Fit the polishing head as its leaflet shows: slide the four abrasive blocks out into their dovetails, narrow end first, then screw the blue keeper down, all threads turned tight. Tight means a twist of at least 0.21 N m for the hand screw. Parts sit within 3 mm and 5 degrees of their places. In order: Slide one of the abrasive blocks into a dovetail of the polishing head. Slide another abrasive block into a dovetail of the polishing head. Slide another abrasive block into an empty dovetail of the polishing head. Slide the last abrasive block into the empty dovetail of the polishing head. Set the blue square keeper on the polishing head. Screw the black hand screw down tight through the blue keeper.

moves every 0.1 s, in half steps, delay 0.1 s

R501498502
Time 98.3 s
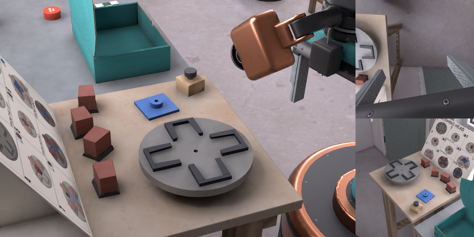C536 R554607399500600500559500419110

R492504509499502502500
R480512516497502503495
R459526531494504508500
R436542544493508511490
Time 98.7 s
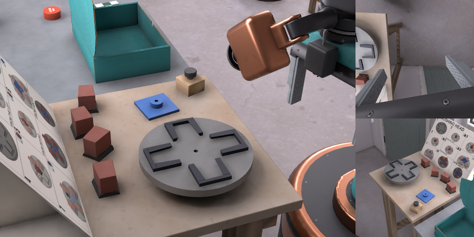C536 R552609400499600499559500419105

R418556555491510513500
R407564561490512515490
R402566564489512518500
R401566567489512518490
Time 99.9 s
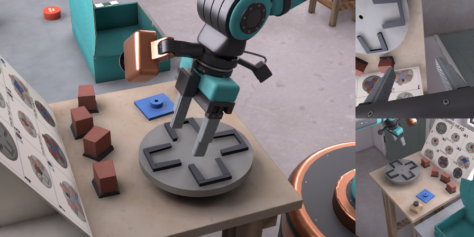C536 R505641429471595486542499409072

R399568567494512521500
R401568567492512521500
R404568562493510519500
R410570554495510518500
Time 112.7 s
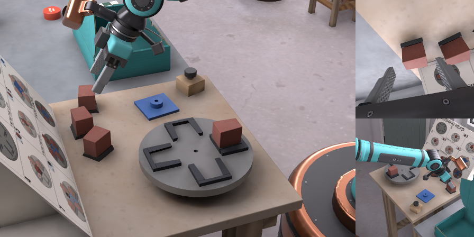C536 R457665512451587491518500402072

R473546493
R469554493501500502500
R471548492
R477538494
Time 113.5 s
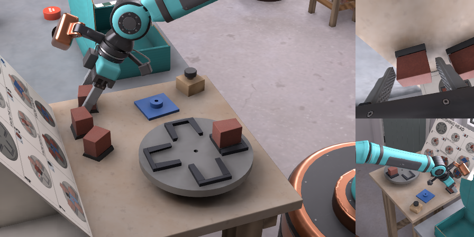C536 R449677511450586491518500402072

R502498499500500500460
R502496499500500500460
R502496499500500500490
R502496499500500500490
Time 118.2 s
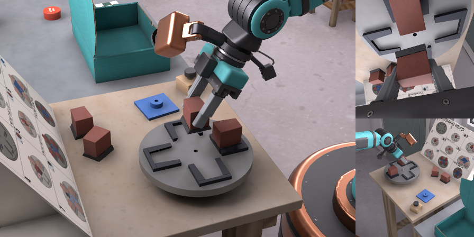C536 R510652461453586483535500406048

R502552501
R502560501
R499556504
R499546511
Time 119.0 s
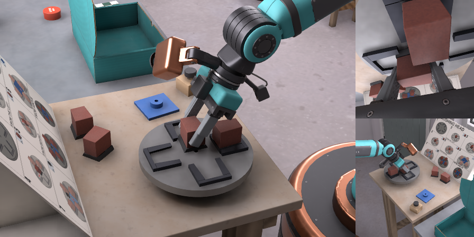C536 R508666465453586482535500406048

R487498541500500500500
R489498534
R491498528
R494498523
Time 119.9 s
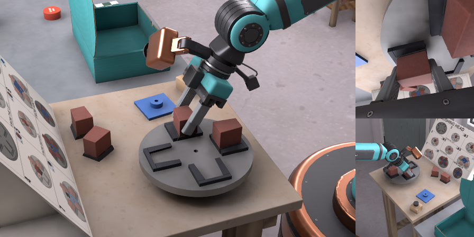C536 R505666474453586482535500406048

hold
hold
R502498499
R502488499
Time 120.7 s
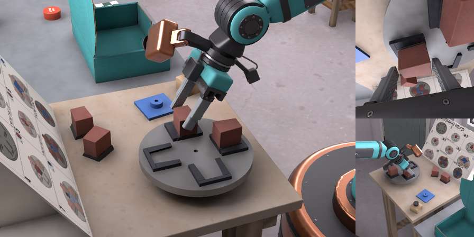C536 R505661474453586482534500406061

R466448506500528500500
R453476510500540500500
R445496512500546500500
R441508513501548502500
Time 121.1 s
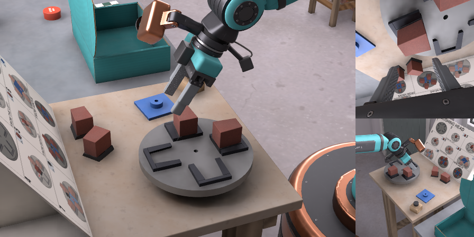C536 R499653475451587490518499402061

R441510513501548502500
R441512513501548502500
R441510513500550500500
R439510514502550499500
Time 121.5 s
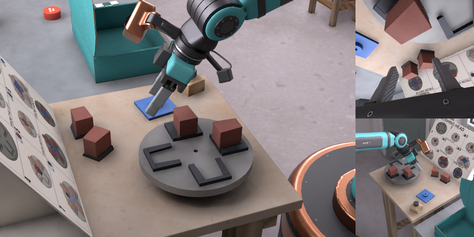C536 R489655477450586504491499400061

R437510512502550499500
R437508512502548501500
R439508514501548502500
R441508513501548502500
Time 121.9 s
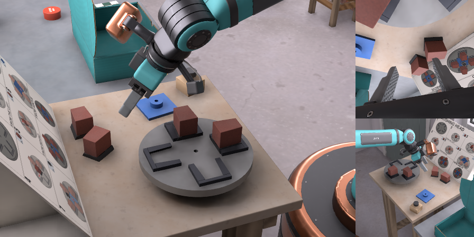C536 R477657479454586520460500408061

R443506513500550500500
R443506511500550500500
R445504510502550499500
R447504510502548499500
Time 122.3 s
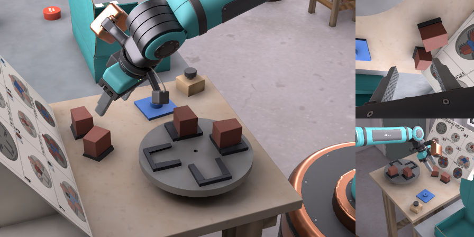C536 R468659481460587531438499421061

R448504509502548499500
R450508508500548500500
R453514512500546500500
R458522514502538499500
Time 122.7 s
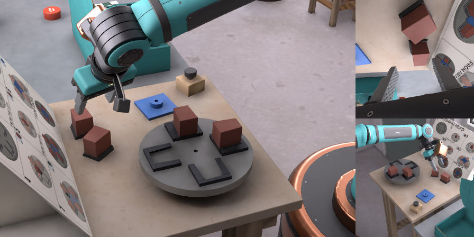C536 R459660482471587540419500442061

R468528518502528499500
R478526517502518501500
R489516512501508502500
R497504505
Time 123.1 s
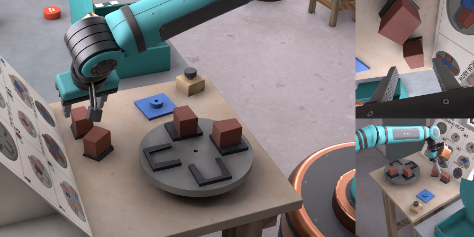C536 R454665485478586545411500455061

hold
R502498499500500500500
hold
R502500501
R498512509
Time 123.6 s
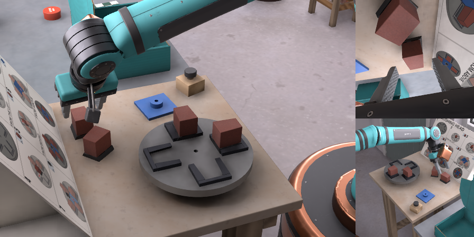C536 R453665485478586545410500456061

R494528516
R490544524
R490552528
R491548528
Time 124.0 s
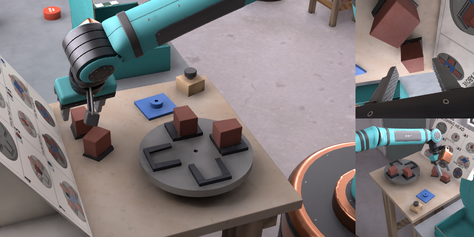C536 R452669488478586545410500456061

R492540521
R496524514
hold
hold
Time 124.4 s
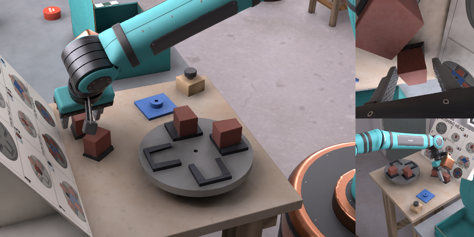C536 R450677491478586545410500456061

R502496501500502500460
R502496499500502500460
R502496499500500500460
R502496499500500500463
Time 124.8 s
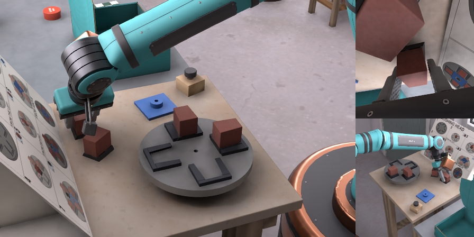C536 R450677492478586545410500456037

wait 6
R504496499
hold
hold
R504474499
R506452498500496500500
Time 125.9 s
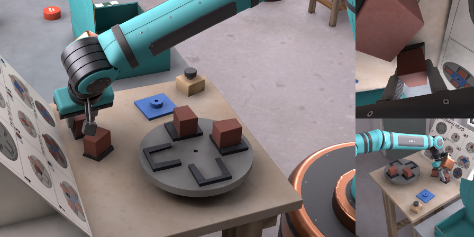C536 R450677492478586545410500456036

R513426496500484500500
R522412491501472502500
R533416486501460502500
R540426482501454502500
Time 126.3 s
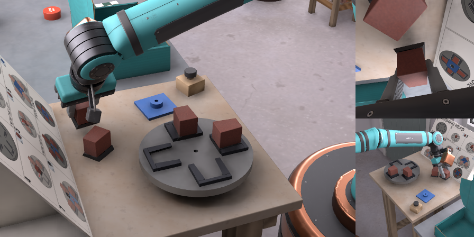C536 R452666491474586543415500448036

R546442478500452500500
R551450475500450500500
R555456469498450501500
R563460465498450501500
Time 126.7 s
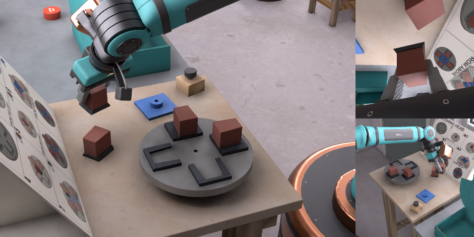C536 R458658488464586536430501429036

R569466459498450501500
R572468456500450500500
R576472453500450500500
R577474450500450500500
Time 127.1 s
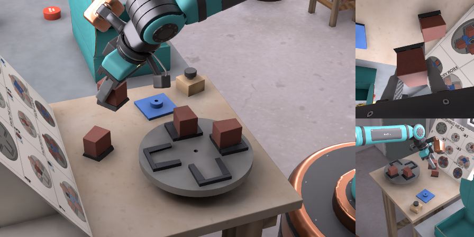C536 R469652482455586524453500412036

R578478448498450501500
R580480447498450501500
R582484446498450501500
R584486446500450500500
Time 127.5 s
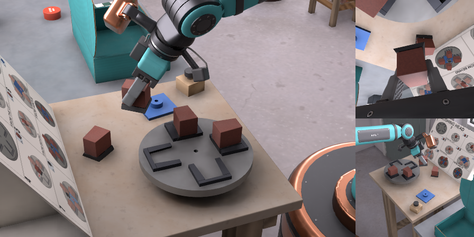C536 R482649473451586510481500402036

R584490446500450500500
R583494448499450498500
R581502449498450499500
R576508453498454501500
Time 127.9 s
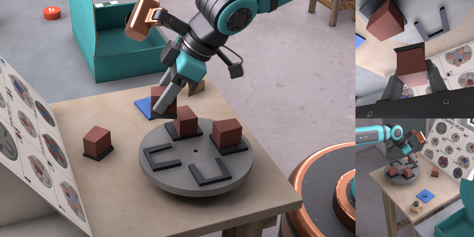C536 R495647464450586496509501400036

R564516462498462501500
R546522472500474500500
R527518486499486498500
R513510494
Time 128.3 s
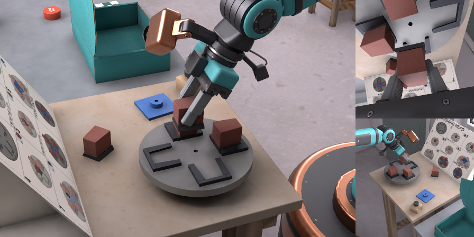C536 R506650458452586484532501405036

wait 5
R501498502
hold
hold
hold
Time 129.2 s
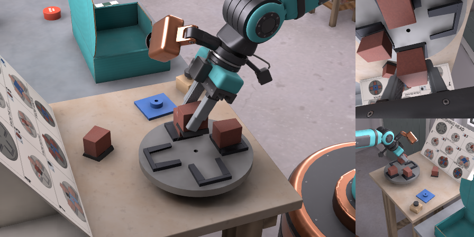C536 R507652457453587483534500406036

R501514502500498500500
R501532502
R501552502
R502562499
R499558498
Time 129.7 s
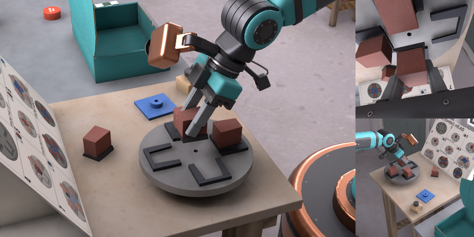C536 R507656457453587483535500406036

R493546496
R479528492
R463514488
R456502484
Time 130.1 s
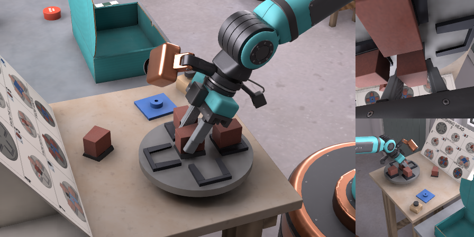C536 R506665456453587483535500406036

R454498485
R462498486
R469498488
R476498490
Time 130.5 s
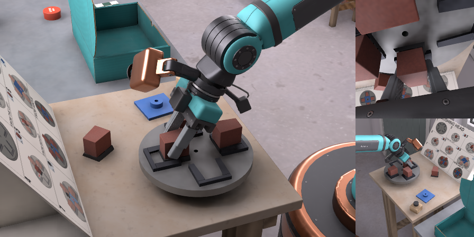C536 R498666454453587483535500406036

R479498492501500502500
hold
hold
R500498500
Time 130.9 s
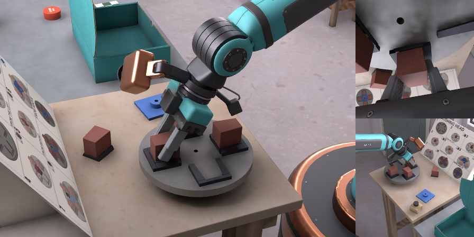C536 R494666452453586483535500406036

hold
hold
R500498500500500500513
hold
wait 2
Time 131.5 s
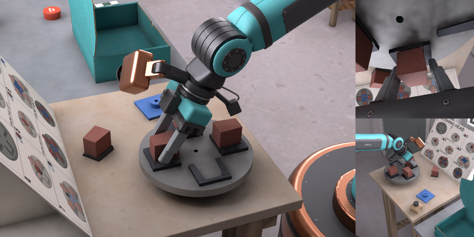C536 R494666452453586483535501406049

R502488501
R502470501
R501446502500498500500
R495424506500496500500
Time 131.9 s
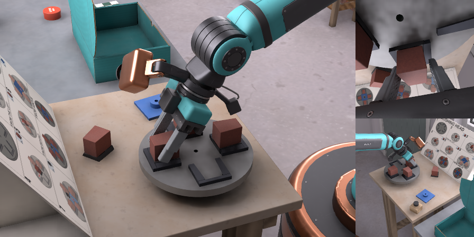C536 R494665452453586483535501406049

R482424516498486501503
R463446532499474502500
R445474548499462502506
R434494557499456502500
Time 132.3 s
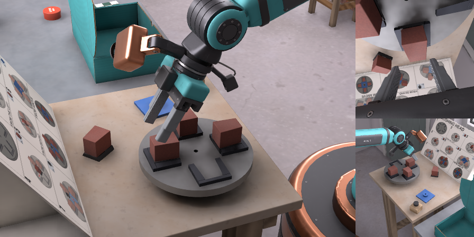C536 R491654454454586479541500409052

R430506560500454500503
R430514560500452500500
R434518559500452500500
R436524559500452500500
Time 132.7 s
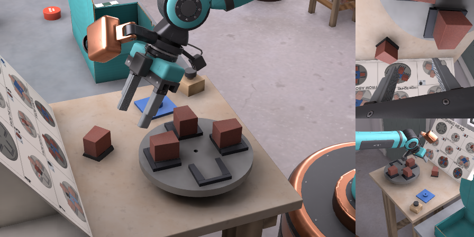C536 R480654463461586468563500423061

R439528556500454500500
R442532551500454500500
R451536538500462500500
R461540518500474500500
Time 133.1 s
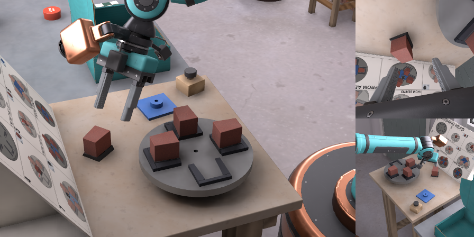C536 R469659473471586459582500443061

R476534503500486500500
hold
hold
hold
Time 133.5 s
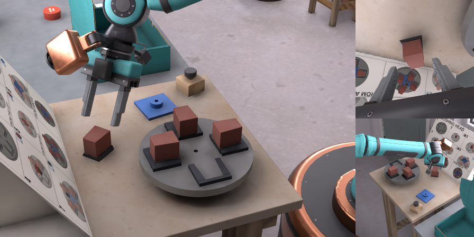C536 R464665475477586455588500453061

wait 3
R504496499
hold
hold
R499514490
R494530481
R490546472
